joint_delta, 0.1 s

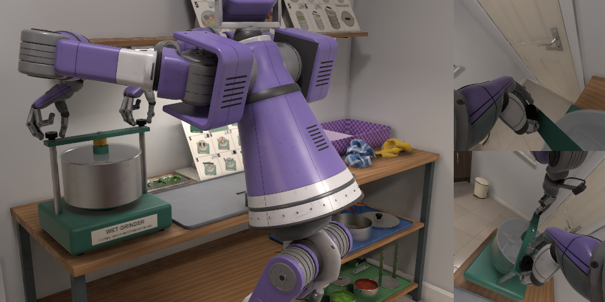R joints 121 40 -101 105 103 -48 -10, 470 -21 314, 0 -1 -100, 31 95 -1, 37, tips 15 20 124, 24 72 125, 6 73 125, -10 40 66. L joints 123 45 -105 106 64 -98 113, 528 241 314, 0 -1 -100, -57 -82 0, 37, tips 15 -21 125, 24 -73 126, 6 -73 125, -10 -40 66. Torso joints 480. Base. Camera -653 978 610, 60 -76 -26, -78 -62 0

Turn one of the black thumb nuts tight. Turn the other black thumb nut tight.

R412456609373642340149501t499500500m500499500r500500499 L515413465386612412694501t500500500i500500500m500500500r500500500 B500500500
